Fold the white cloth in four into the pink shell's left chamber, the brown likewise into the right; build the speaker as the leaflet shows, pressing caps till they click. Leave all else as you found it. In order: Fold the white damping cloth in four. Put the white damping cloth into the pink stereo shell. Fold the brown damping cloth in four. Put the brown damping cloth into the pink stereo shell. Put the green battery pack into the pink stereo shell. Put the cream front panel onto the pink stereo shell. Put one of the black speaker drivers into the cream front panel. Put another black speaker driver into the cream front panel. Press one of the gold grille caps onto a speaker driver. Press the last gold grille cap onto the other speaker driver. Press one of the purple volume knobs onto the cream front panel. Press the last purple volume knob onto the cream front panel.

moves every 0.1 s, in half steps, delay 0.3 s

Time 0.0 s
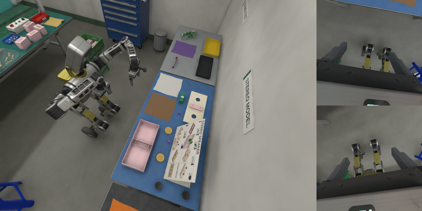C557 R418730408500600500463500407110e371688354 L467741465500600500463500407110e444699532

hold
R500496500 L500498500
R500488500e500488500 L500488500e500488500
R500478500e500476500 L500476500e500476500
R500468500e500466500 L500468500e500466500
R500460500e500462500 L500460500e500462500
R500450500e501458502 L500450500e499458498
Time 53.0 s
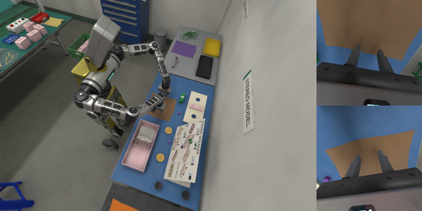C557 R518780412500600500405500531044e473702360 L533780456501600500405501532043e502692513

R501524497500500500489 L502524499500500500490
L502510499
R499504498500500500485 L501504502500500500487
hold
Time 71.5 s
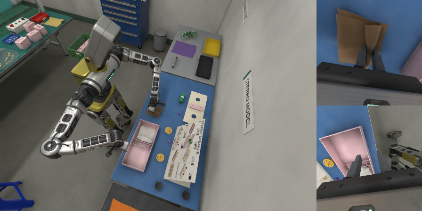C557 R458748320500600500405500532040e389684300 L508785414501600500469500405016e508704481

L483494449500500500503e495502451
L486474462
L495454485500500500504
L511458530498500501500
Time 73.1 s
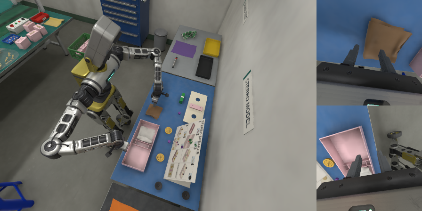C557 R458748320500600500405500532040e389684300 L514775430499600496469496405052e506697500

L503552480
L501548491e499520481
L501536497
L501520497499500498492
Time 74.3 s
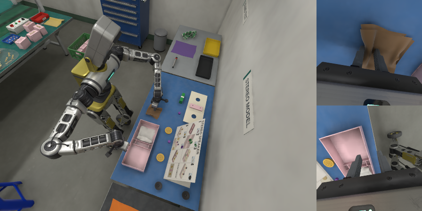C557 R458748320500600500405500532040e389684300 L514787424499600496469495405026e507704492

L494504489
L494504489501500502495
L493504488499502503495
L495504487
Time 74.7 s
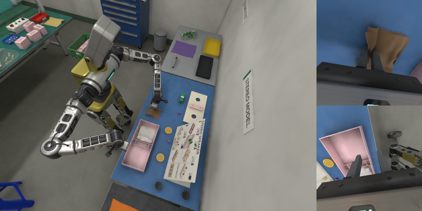C557 R458748320500600500405500532040e389684300 L514787422500600496469496405010e507704491

hold
L497502492
L498492494
L499480496500500500490
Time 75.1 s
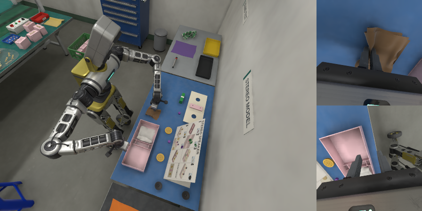C557 R458748320500600500405500532040e389684300 L513787420499600496468496405006e507704489

L500462500
L500450500
L500446500e505468509
L500450500e505468509
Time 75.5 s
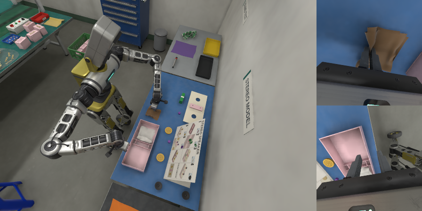C557 R458748320500600500405500532040e389684300 L513785420499600496468496405005e507704489

L498470501
hold
hold
L502500499
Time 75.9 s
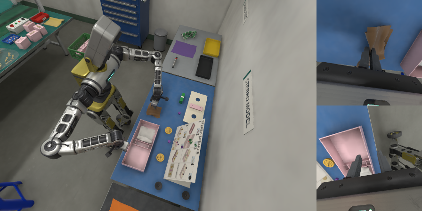C557 R458748320500600500405500532040e389684300 L513773420499600496468496405005e508697491

L502494499
L501468497500498500500
L502436495500496500500
L513416483500488500500
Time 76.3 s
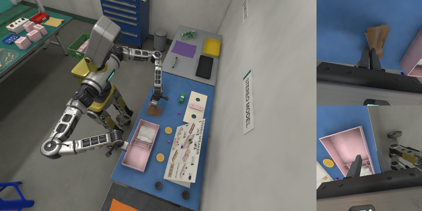C557 R458748320500600500405500532040e389685300 L513772420499600497468496405005e508697491

L523410468502478499500
L529418456502470499500e508456457
L532430448502464499500
L536434447503462501500
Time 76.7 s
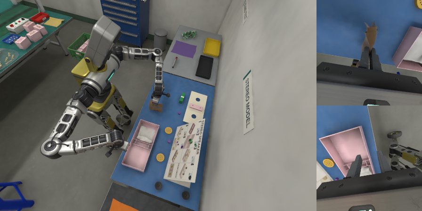C557 R458747320500600500405500532040e389685300 L515758417499600496475496403005e509692491

L536434447503462501500
L536436447502462499500
L536436447502464499500
L531442450502466499500
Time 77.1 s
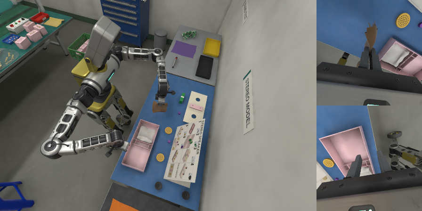C557 R458748320500600500405500532040e389685300 L522742406499600498502498400005e510683480

L525450459502472499500
L515472477502484499500
L506490494
L502500499
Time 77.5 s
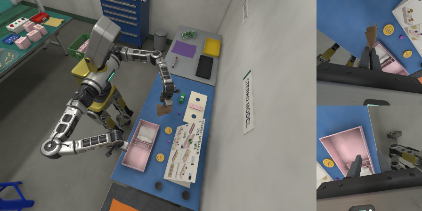C557 R458748320500600500405500532040e389685300 L528729396500600500526500403005e508677465

hold
hold
hold
L500500500500498500500
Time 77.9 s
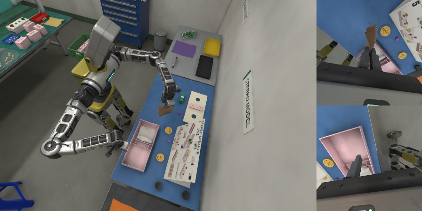C557 R458748320500600500405500532040e389685300 L531726393500600500532500405005e507675460

hold
B499500500
B492500492
B479500477
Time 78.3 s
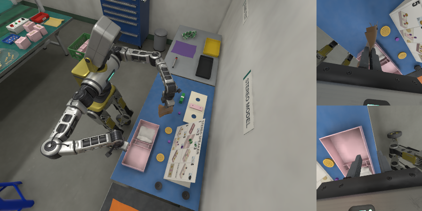C557 R458748320500600500405500532040e389685300 L531726393500600500533500406005e507676460

B464501460
R494498500 L493496498 B453502447
R494498500 L496498499499500498500 B446503440
B445503439
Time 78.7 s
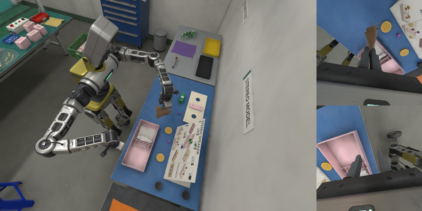C557 R447748319499600500407499536040e381685302 L523726389499600500528501404005e504676458

B449503444
B459502454
B472501468
R506502498 B488501485
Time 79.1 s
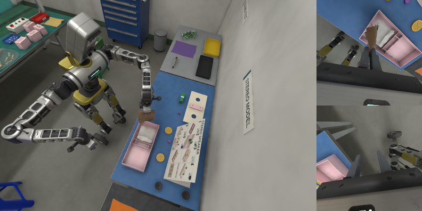C557 R404747323500600500415500552040e338685318 L491726377500600500511500401005e486676450

R506502498 L504502501 B504500492
R506502500 B518500485
B530499470
R499502498 B540498456
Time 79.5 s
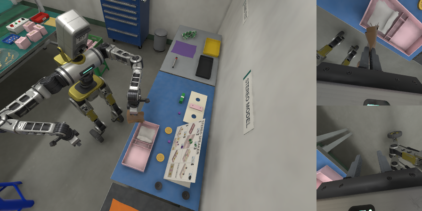C557 R385747327500600500419500559040e314685330 L477725374501600500502500400005e475676446

L499502496 B549497446
R499502498 B556497440
B560497436
L501500497500502500500 B561496434
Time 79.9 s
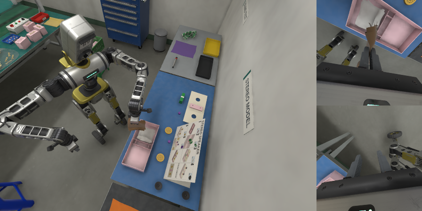C557 R384747317500600500426500567040e314685328 L480726355500600500492500400005e484676430

B559496436
R497500499 B554497441
B546498449
B536498460
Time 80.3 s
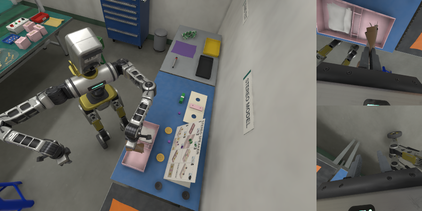C557 R379748302500600500439500579040e311685324 L480726322500600500474500403005e498676391

R501498502 L499498503 B525499473
L499498504 B513500486
R503498501 L502498506
hold
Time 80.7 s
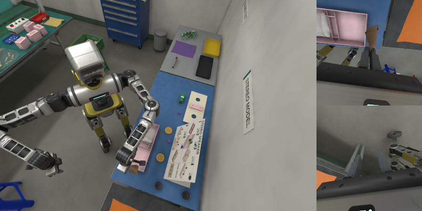C557 R371748288500600500453500588040e308685322 L474726290500600500458500409005e504676358

hold
hold
hold
hold
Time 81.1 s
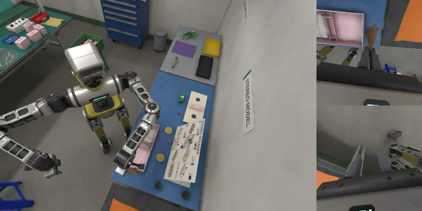C557 R371747287500600500454500589040e308685321 L474726288500600500457500410005e505676353

hold
hold
hold
hold
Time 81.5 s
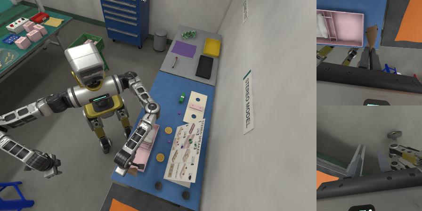C557 R371748287500600500454500589040e308685321 L474726288500600500457500410005e505676353

hold
hold
L501530502500494500500
L503564503500488500500
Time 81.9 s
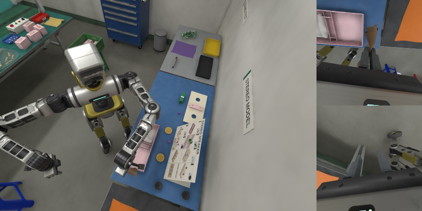C557 R371748287500600500454500589040e308685321 L474726288500600500457500410005e505676353

L506588504500484500500
L503596503500482500500
L501590504500488500500
L501572502500494500500e497530499
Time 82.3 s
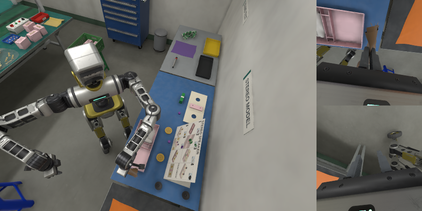C557 R371748287500600500454500589040e308685321 L474733288500600500461500408005e506679353

L500540500
L500512500
hold
hold
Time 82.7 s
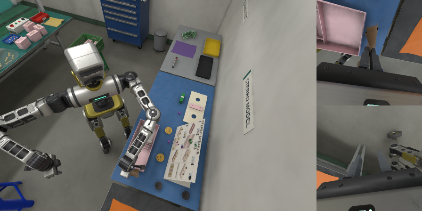C557 R371747287500600500454500589040e308684321 L475752289500600501470501404005e506689353

hold
hold
hold
hold
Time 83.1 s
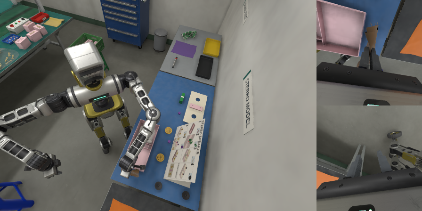C557 R371748287500600500454500589040e308684321 L475753289500600500471500404005e506689353

hold
hold
L506512521494500502500
L511526543491500503500
L517532551489500504500
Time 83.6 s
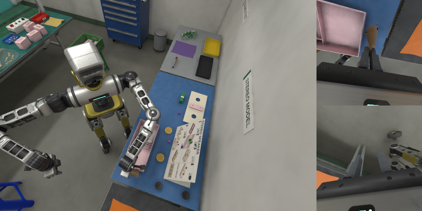C557 R371748287500600500454500589040e308684321 L475753289500600500471500404005e506689353

L515532552487500505500
L515534554487500505500
L515536552487500505500
L515536548487500505500
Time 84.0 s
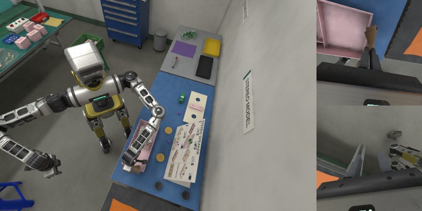C557 R371748287500600500454500589040e308684321 L476757295499600495471495405005e515691360

L513540548487500505500e539514554
L515542546484500504500
L514544544484500504500
L514546544485500505500
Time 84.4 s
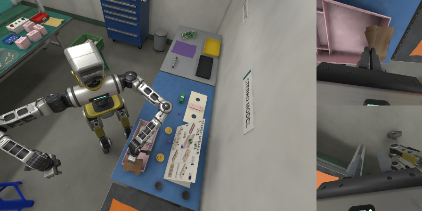C557 R371748287500600500454500589040e308684321 L480766308495598483471483406005e526695373

L512548540485500505500
L511546536487500505500
L509544531489500504500
L507526519492500501500
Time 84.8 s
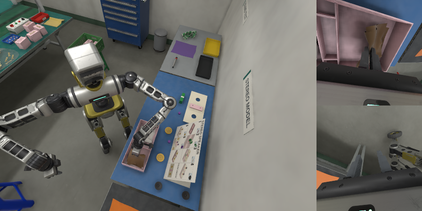C557 R371747287500600500454500589040e308685321 L483775318492596472472471408005e533700385

L502508506
hold
hold
L500500500500500500520
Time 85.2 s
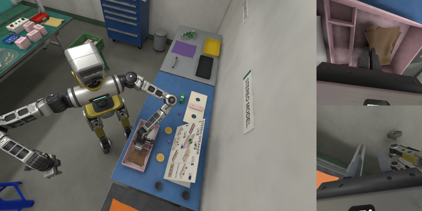C557 R371747287500600500454500589040e308685321 L485784325489593464473463411005e535705394

hold
hold
hold
hold
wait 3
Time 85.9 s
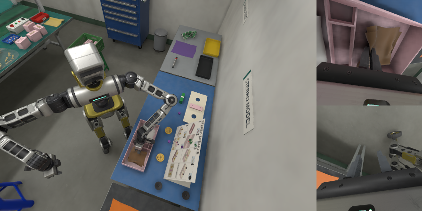C557 R371748287500600500454500589040e308685321 L485784325490593464473463411005e535705394

L501498502
L501488504
L503474508502500499500e508478505
L505454513510500498500
L506434517519500495500
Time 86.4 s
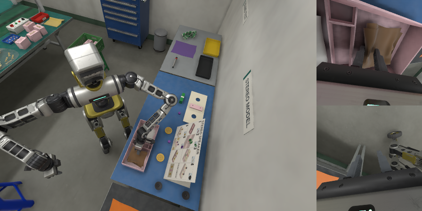C557 R371748287500600500454500589040e308685321 L485784325489593464473463411025e535705394

L505420515527500492500
L502418512531500491500
L498448507521502494500
hold
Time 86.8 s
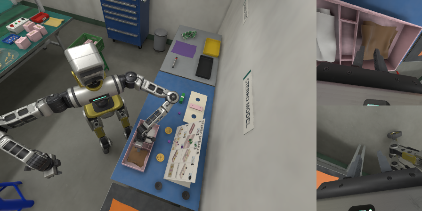C557 R371748287500600500454500589040e308685321 L486772328492596473472472408025e537699394

L500500500502500499500
hold
L502494499
L503470503e505480507
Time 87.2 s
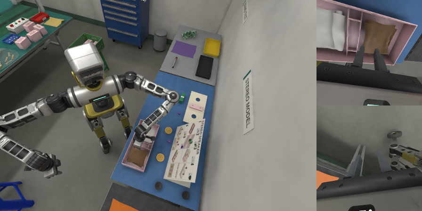C557 R371748287500600500454500589040e308685321 L486763329495599485471484406025e536692390

L509444512500504500503e509468518
L526438537502514499500e518468549
Re500500500 L546448562502524499500e524472583
L557468579502530499500
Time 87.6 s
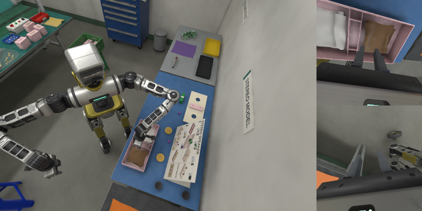C557 R371748287500600500454500589040e308685321 L487758330495599485471484406026e536690390

L561484586504532499505
L561490586504532499500
L561492586503532497500
L564494587503534497500
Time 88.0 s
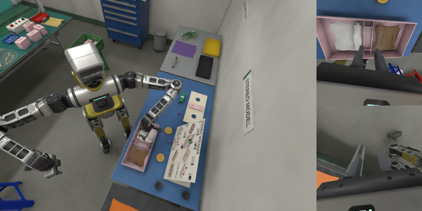C557 R371748287500600500454500589040e308685321 L497748344493599487453486413033e541685407

L564496587504534499504
L564500587504532499500
L562502588503532497500
L564504587503532497500
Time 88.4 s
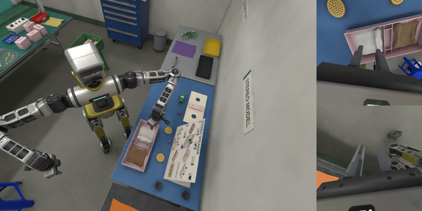C557 R371748287500600500454500589040e308685321 L511747363492599491433488427037e540685433

L564506587503534497504e448512579
L564508587503534497500
L563510586502532495500
L563514586502532495500
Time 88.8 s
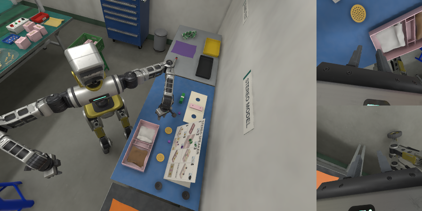C557 R371748287500600500454500589040e308685321 L523747380492599494419490443037e531687456

L563514586502534495504e454504544
L563516586501534497500e460506536
L562520584501532497503e467502527
L562522584502532495500e473500520
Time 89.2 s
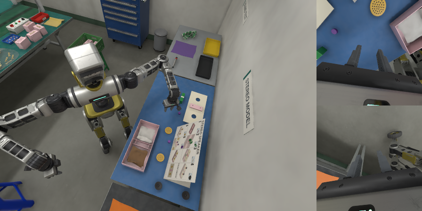C557 R371747287500600500454500589040e308685321 L539750402494600497406493468045e519688470

L562524584501532496500e476502517
L562526584501532496500
L562526584501532496504
L562528582501532496500
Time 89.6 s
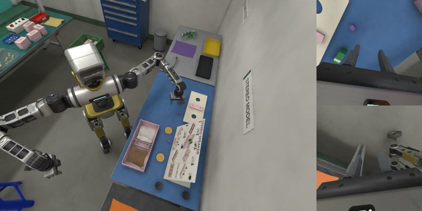C557 R371748287500600500454500589040e308685321 L553754421496600499400495492048e511689477

L562530582501532496500e500506500
Re500500500 L561534580501532496500e508512493
L556536573499530496500e517512488
L540548551499520498500e518510485
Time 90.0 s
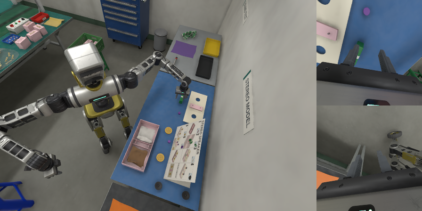C557 R371748287500600500454500589040e308685321 L567760440498600500401498516052e509689478

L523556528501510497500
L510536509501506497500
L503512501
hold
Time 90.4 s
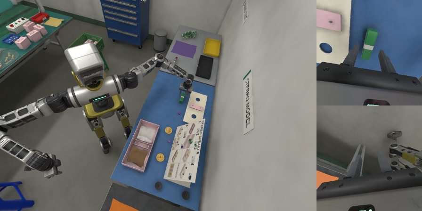C557 R371748287500600500454500589040e308685321 L577770454499600500406499533052e512691476

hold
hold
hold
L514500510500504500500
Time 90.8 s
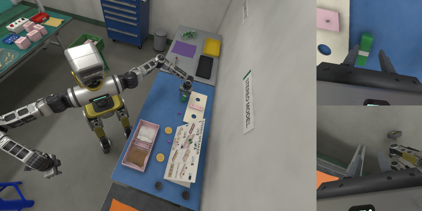C557 R371748287500600500454500589040e308685321 L578773454500600500406500535052e513692475

L529500521500506500500
L534500524500508500500
L530500523500508500500
L518500515
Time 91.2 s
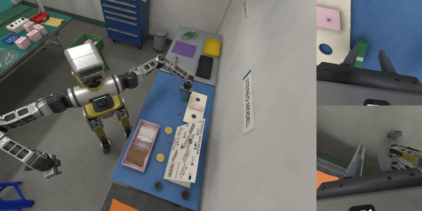C557 R371748287500600500454500589040e308685321 L580773456500600500407500537052e514692474

hold
hold
hold
hold
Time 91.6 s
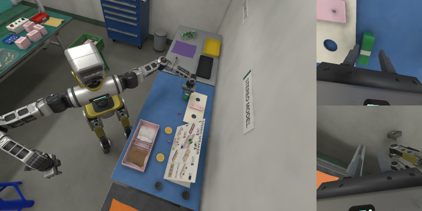C557 R371748287500600500454500589040e308685321 L585773460500600500409500541052e518693470

hold
L501500502
hold
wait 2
L512500510500502500500
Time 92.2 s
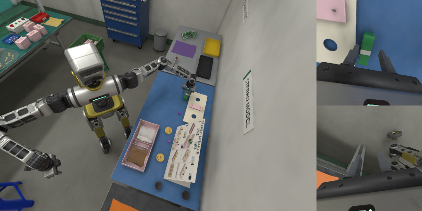C557 R371748287500600500454500589040e308685321 L585773460500600500409500540052e518693470

L525500521500504500500
L520502514
hold
hold
hold
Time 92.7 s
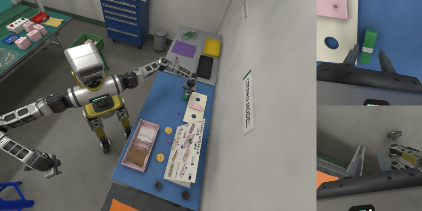C557 R371748287500600500454500589040e308685321 L588773462500600500409500542052e520693468

L499522503
L498542501500500500490
L502536499
L502520499
